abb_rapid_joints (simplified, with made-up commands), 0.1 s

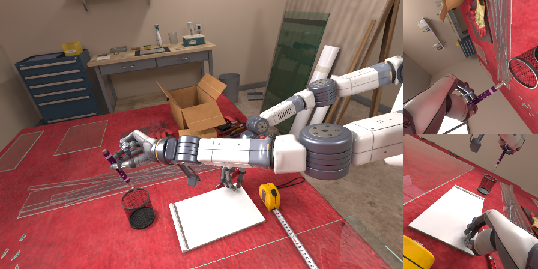R joints 71 -18 -93 34 93 -36 1, 488 236 26, -17 21 -96, 66 75 5, 6, tips 15 36 124, 24 56 125, 6 58 125, -10 43 56, -22 42 50. L joints 86 47 -96 38 136 -5 -123, 713 488 236, 69 68 -25, -70 71 1, 10, tips 14 -34 124, 23 -59 125, 6 -59 125, -10 -43 56, -22 -42 51. Torso joints 552. Camera 266 737 579, 48 -70 -53, -85 -51 -9
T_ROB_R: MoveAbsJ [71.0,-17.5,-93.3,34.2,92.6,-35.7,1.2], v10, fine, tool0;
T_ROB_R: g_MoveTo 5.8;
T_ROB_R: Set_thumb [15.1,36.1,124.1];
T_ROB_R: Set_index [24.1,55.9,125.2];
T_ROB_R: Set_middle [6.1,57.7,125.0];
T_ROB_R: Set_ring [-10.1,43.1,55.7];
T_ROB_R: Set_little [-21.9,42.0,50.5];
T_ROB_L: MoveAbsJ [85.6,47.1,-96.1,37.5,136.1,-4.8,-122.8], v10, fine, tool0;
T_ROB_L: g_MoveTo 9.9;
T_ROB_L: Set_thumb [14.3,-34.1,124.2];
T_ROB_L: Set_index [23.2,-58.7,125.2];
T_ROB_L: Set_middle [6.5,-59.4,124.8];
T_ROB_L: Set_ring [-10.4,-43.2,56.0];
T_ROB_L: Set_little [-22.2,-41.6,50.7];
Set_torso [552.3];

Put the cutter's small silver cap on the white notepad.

T_ROB_R: MoveAbsJ [70.3,-18.0,-93.1,33.0,92.7,-35.5,0.2], v50, fine, tool0;
T_ROB_R: g_MoveTo 0.0;
T_ROB_R: Set_thumb [16.3,46.6,120.6];
T_ROB_R: Set_index [22.9,51.6,123.4];
T_ROB_R: Set_middle [6.3,52.2,122.3];
T_ROB_R: Set_ring [-10.4,42.6,56.0];
T_ROB_R: Set_little [-21.5,42.0,50.5];
T_ROB_L: MoveAbsJ [85.5,47.0,-95.9,37.4,136.1,-4.9,-122.9], v10, fine, tool0;
T_ROB_L: g_MoveTo 0.0;
T_ROB_L: Set_thumb [15.4,-50.2,119.0];
T_ROB_L: Set_index [21.7,-49.9,122.2];
T_ROB_L: Set_middle [5.6,-51.6,121.8];
T_ROB_L: Set_ring [-10.5,-43.5,55.9];
T_ROB_L: Set_little [-21.7,-41.7,51.0];
